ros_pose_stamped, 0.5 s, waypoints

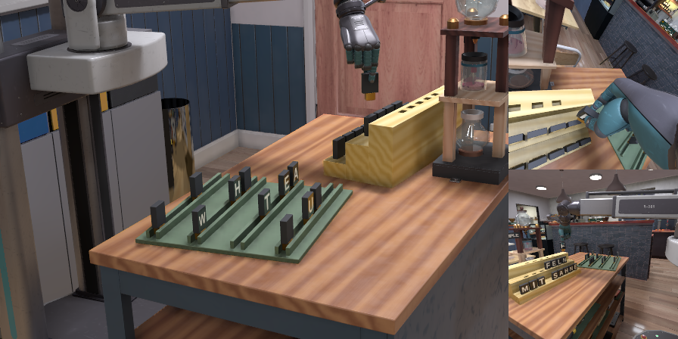R 745 41 226, 2 11 -99, 59 -80 -8, 0, tips 15 39 122, 16 61 122, 7 32 70, -7 29 64, -17 31 56. Camera 1322 -1745 664, -42 85 -33, 90 42 -5
pose: {position: {x: 0.7450, y: 0.0411, z: 0.2262}, orientation: {x: -0.950, y: -0.308, z: -0.026, w: 0.051}}
gripper: {position: 0.0000}
thumb: {thumb_x: 0.0153, thumb_y: 0.0387, thumb_z: 0.1216}
index: {index_x: 0.0158, index_y: 0.0615, index_z: 0.1221}
middle: {middle_x: 0.0072, middle_y: 0.0318, middle_z: 0.0705}
ring: {ring_x: -0.0075, ring_y: 0.0290, ring_z: 0.0637}
little: {little_x: -0.0167, little_y: 0.0308, little_z: 0.0562}

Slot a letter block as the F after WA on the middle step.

pose: {position: {x: 0.7706, y: 0.1747, z: 0.2162}, orientation: {x: -0.812, y: -0.581, z: -0.016, w: 0.053}}
thumb: {thumb_x: 0.0172, thumb_y: 0.0533, thumb_z: 0.1156}
index: {index_x: 0.0178, index_y: 0.0473, index_z: 0.1183}
middle: {middle_x: 0.0073, middle_y: 0.0315, middle_z: 0.0709}
ring: {ring_x: -0.0078, ring_y: 0.0288, ring_z: 0.0627}
little: {little_x: -0.0162, little_y: 0.0308, little_z: 0.0573}
